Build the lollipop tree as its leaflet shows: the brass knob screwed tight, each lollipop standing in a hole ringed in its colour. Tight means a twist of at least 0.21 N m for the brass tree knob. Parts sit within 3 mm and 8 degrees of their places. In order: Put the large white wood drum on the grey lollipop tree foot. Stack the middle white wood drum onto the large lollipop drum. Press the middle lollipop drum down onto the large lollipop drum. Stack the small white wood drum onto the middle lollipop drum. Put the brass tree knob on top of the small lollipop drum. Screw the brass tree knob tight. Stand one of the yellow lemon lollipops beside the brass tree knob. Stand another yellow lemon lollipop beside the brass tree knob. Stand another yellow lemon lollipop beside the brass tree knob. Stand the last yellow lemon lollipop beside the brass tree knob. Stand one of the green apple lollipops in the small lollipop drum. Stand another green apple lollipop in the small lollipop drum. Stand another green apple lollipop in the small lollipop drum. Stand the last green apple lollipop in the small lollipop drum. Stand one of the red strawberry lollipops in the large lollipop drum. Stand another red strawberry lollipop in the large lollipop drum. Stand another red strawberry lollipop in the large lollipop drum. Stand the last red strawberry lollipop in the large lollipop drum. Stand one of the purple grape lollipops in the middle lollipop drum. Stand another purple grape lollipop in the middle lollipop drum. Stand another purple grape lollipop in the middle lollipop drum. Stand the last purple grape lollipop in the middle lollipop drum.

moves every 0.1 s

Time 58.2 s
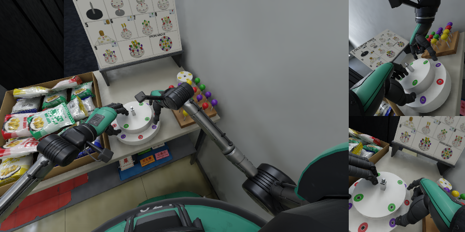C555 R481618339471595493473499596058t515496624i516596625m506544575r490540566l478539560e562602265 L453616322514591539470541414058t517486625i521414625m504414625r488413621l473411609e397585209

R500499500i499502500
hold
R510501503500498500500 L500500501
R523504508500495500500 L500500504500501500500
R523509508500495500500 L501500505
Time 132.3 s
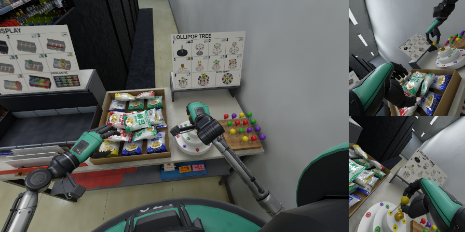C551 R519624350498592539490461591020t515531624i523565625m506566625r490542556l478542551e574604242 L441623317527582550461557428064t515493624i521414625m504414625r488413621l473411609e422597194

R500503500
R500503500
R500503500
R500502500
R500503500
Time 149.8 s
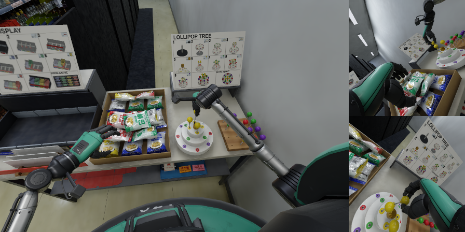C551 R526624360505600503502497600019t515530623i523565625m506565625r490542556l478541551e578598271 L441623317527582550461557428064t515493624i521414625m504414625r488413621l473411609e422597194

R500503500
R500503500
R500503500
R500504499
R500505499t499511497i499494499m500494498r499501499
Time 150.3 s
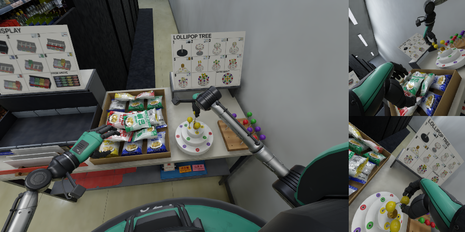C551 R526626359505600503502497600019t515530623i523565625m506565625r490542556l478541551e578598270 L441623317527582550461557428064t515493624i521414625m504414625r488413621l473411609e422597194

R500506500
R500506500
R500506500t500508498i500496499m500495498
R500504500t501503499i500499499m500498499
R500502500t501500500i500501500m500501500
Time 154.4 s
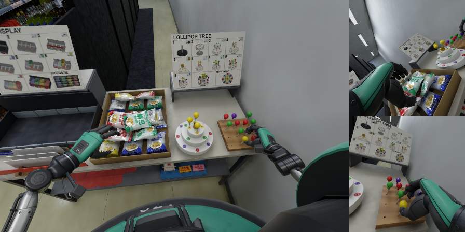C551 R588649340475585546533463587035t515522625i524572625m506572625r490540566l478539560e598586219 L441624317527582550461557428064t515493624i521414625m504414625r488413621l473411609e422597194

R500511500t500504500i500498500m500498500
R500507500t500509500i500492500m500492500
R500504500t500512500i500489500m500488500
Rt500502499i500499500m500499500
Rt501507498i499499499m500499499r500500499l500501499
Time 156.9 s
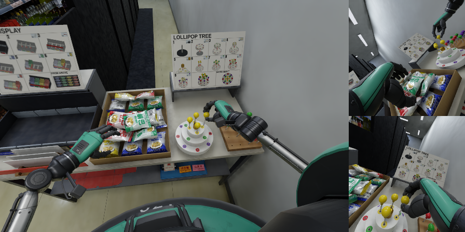C551 R536621352460586533498463593019t515531624i524565625m506565624r489543556l478542551e605586243 L441624317527582550461557428064t515493624i521414625m504414625r488413621l473411609e422597194

R498500501
R499501500500500501500
hold
hold
hold
R501501499
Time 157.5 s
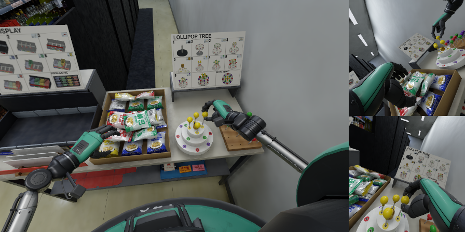C551 R535621352459585533497463593019t515531624i524565625m506565624r489543556l478542551e605586244 L441624317527582550461557428064t515493624i521414625m504414625r488413621l473411609e422597194

R500503499501500499500
R500505499
R499505499502500499500
R499505499
R500504499
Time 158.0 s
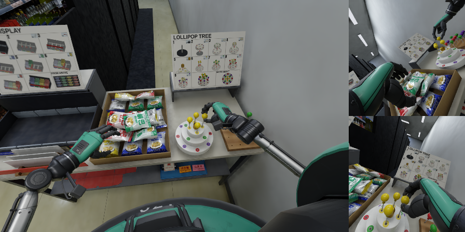C551 R535624352461585535497461592019t515531624i524565625m506565624r489543556l478542551e603587242 L441624317527582550461557428064t515493624i521414625m504414625r488413621l473411609e422597194

R500503500
R500503500
R500502500
R500502500
R500503500
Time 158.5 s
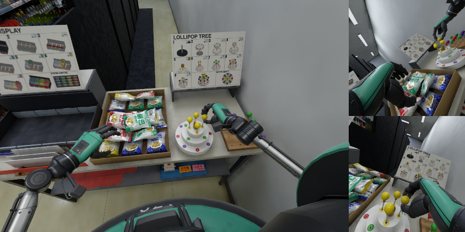C551 R535625352461585535497461592019t515531624i524565625m506565624r489543556l478542551e603588242 L441624317527582550461557428064t515493624i521414625m504414625r488413621l473411609e422597194

R500505500
R500505500
R500505500
R500506500
R500506500t500509497i499496499m500496499
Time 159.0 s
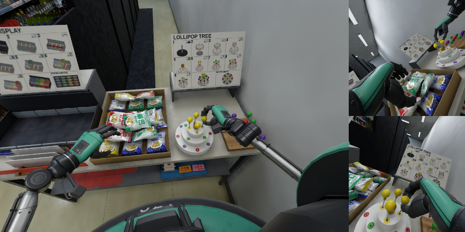C551 R535628352461585535497461592019t515531624i524565625m506565624r489543556l478542551e601589242 L441624317527582550461557428064t515493624i521414625m504414625r488413621l473411609e422597194

R500504500t500504499i500498500m500498500
R500502500t500499500i500501500m500501500
Rt500499500i500501500
Rt500498500i500502500m500502500
Rt500498500i500502500m500502500
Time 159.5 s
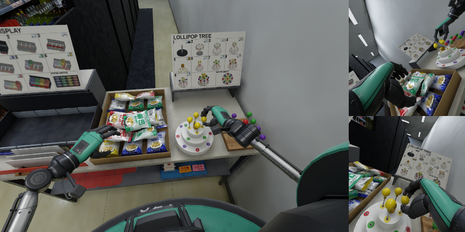C551 R535629352461585535497461592023t515529624i524567625m506567625r489543556l478542551e601589242 L441624317527582550461557428064t515493624i521414625m504414625r488413621l473411609e422597194

Rt500496500i500504500m500504500
Rt500495500i500503500m500503500r500499502l500499501
Ri500501500r501496503l500500503
Rr500499505l500499503
Ri500500501r500499503l501498506
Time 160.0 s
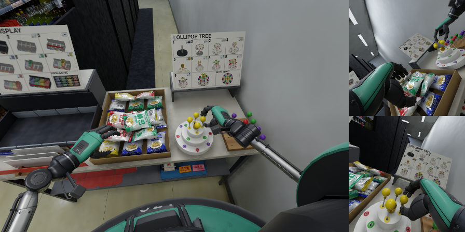C551 R535629352461585535497461592031t514524624i524570625m507571625r490541560l478541554e601589241 L441624317527582550461557428064t515493624i521414625m504414625r488413621l473411609e422597194

Rt501498500i500502500m500501500r500500506
R503495500500500499500r500499505l500500503
R507491500500500497500r500500504l500500502
R519497500501502491500r500500502e510491499
R532508500501503486500e509492495
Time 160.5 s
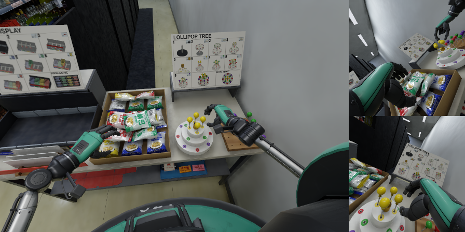C551 R541628352469588536495460592034t515522624i524572625m507571625r490540565l478539559e604587242 L441624317527582550461557428064t515493624i521414625m504414625r488413621l473411609e422597194

R540515500501504483500l501500501e506494492
R541516500502504482500
R541516500502504482500
R541517500501504482500
R541517501501504481500
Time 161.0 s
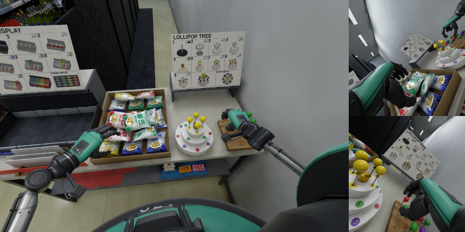C551 R564637352501592539489461591034t515522624i524572625m507571625r490540566l479539560e605585237 L441623317527582550461557428064t515493624i521414625m504414625r488413621l473411609e422597194

R541517501502504481500
R540517501502504482500
R538516500501504483500
R530514500501503486500
R520511500501502490500e495504498
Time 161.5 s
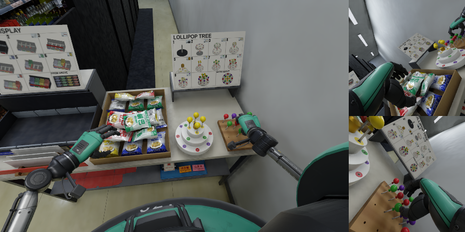C551 R584645352529587541483463591034t515522624i524572625m507571625r490540566l479539560e602587234 L441623317527582550461557428064t515493624i521414625m504414625r488413621l473411609e422597194

R510506500
R504502500500501498500
hold
hold
R500508500
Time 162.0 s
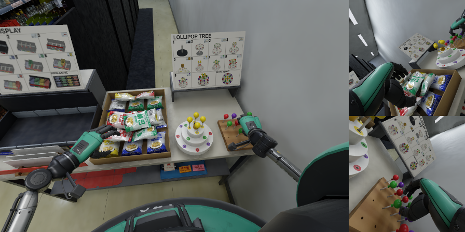C551 R586646352532585541483463591034t515522624i524572625m507571625r490540566l479539560e601588234 L441623317527582550461557428064t515493624i521414625m504414625r488413621l473411609e422597194

R500515500
R500516500
R500511500t500502500i500498500m500498500
R500507499t500508500i500493500m500492500
R500503500t500511500i500489500m500489500
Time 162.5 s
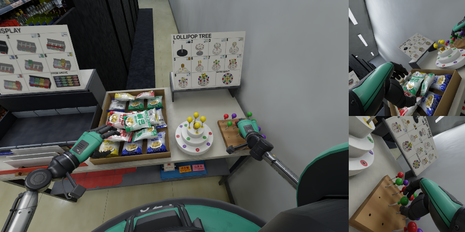C551 R586653352532586540483463591026t515526624i524568625m507567625r490540566l479539560e597591234 L441623317527582550461557428064t515493624i521414625m504414625r488413621l473411609e422597194

R500501500t500505500i500494500m500496500
Rt500503499i499499499l500500499
Rt501509497i499499499m499498498r500500497l500500497
Rt501513496i499496498m499495497
R500498500t500507498i500497499m500496498r500500497
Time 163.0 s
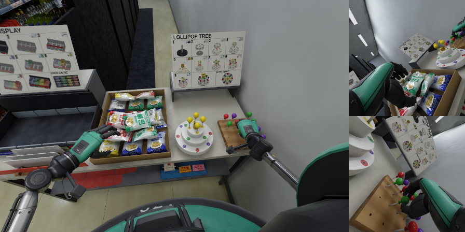C551 R586653352532586540483463591019t516531623i523565625m506565624r490540563l479539557e597591234 L441623317527582550461557428064t515493624i521414625m504414625r488413621l473411609e422597194

R500488500i500495499m500495499r500500497l501501498
R500477500l501501498
R494472495500498500500t500507498r500500497l501501498
R487472489500497500500t500508498i499496499r500500497l500500498
R476477481500494500500t500509498l500500498
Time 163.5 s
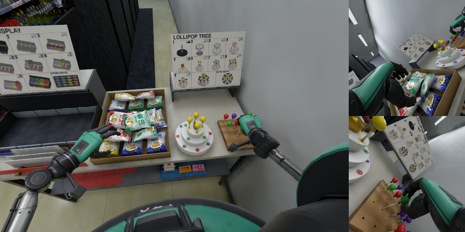C551 R582641349531585542480463591019t515530623i524564625m506564625r490540559l479540554e603586231 L441623317527582550461557428064t515493624i521414625m504414625r488413621l473411609e422597194

R466483473500492500500t500510498i499495499m500495498r500501497l500500498e507488483
R460486468500490500500t500512497m500494498l500501498
R457485467500489500500i499494499
R457485467500489500500t500512497m500493498r500501499l500501499
R457485467500489500500i499493498m500493497
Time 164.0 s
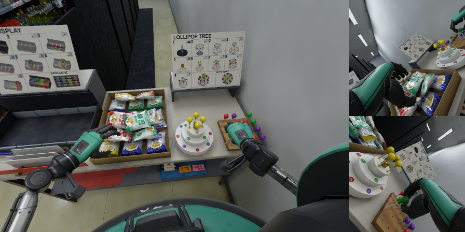C551 R560633333523585547464463585019t515531624i524564625m506564625r490541557l478542552e604581221 L441623317527582550461557428064t515493624i521414625m504414625r488413621l473411609e422597194

R456485470500488500500e504491491
R454484477500486501500r499501499
R451485490500488501500
R449485505500490500500
R450486520499492500500
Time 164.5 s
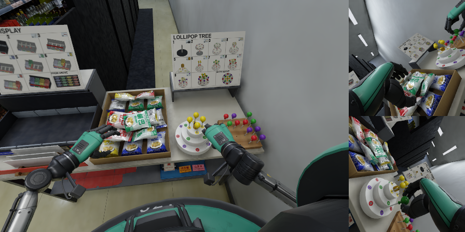C551 R534625327513585551447463576019t515530624i524564625m506564625r490542556l478542551e604582225 L441623317527582550461557428064t515493624i521414625m504414625r488413621l473411609e422597194

R454489529499492500500
R460497532500492501500
R467506528500493501500
R479514518
R491518508
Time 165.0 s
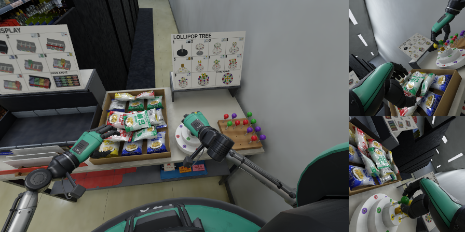C551 R518627339508585551440463571019t515530624i524564625m506564625r490542556l478542551e595594244 L441623317527582550461557427064t515493624i521414625m504414625r488413621l473411609e422597194

R498514502
hold
hold
R501501501
hold
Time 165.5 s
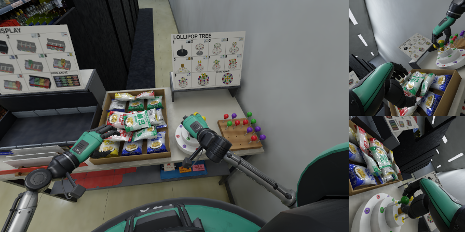C551 R517630340508585551440463571019t515530624i524564625m506564625r490542556l478542551e594595243 L441623317527582550461557428064t515493624i521414625m504414625r488413621l473411609e422597194

R500500500
hold
R500502500501499499500
R500504500502499499500
R501506499502500498500
R500506499502500498500
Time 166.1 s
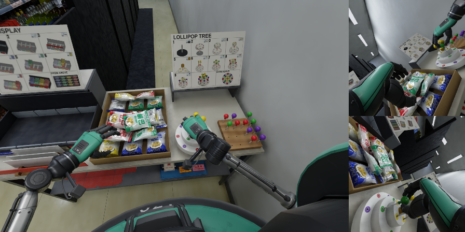C551 R518632340509584553439463570019t515530624i524564625m506564625r490542556l478542551e593595242 L441623317527582550461557428064t515493624i521414625m504414625r488413621l473411609e422597194

R500505499
R500503500
R500503500
R500503500
R500503500
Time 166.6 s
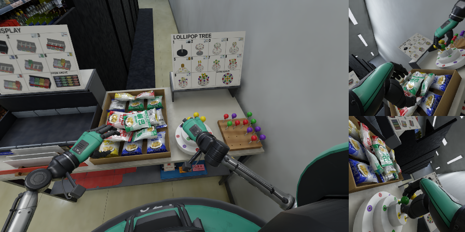C551 R518634340510584554438462569019t515530624i524564625m506564625r490542556l478542551e592596241 L441623317527582550461557428064t515493624i521414625m504414625r488413621l473411609e422597194

R500502500
R500504500
R500505500
R500506500
R500505500
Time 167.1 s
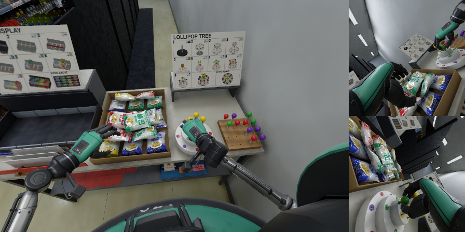C551 R518636340510584554438462569019t515530624i524564625m506564625r490542556l478542551e591596241 L441623317527582550461557428064t515493624i521414625m504414625r488413621l473411609e422597194

R500505499i499495498m500494498r500501500
R500505500t500506498i499497499m500497499
R500504500t500499500i500500501m500501500r500499500
Ri500501500r500499500
Rt500499500i500502500m500502500
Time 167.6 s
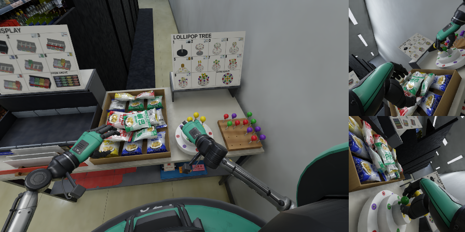C551 R518638340510584554438462569022t515528624i524565625m506565625r490542556l478542551e591596240 L441623317527582550461557428064t515493624i521414625m504414625r488413621l473411609e422597194

Rt500498500m500502500
Rt500497500i500503500m500503500
Rt500495500i500504500m500504500r500498502l500500502
Rr500499506l501498505
Rt500499500i500501500m500501500r500500505l500499503
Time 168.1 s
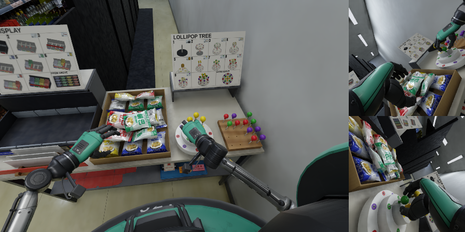C551 R518638340510584554438462569031t515523624i524570625m506570625r490540560l478540555e591596240 L441623317527582550461557428064t515493624i521414625m504414625r488413621l473411609e422597194

R500493500t500498500i500502500m500502500r500500503l501498505e504497504
R500482500r500500502l500499504e508495507
R501469501r500500502l501499503e511493509
R503459502r500500502l500500502e513492512
R510461505500501500500r500500502e516489513
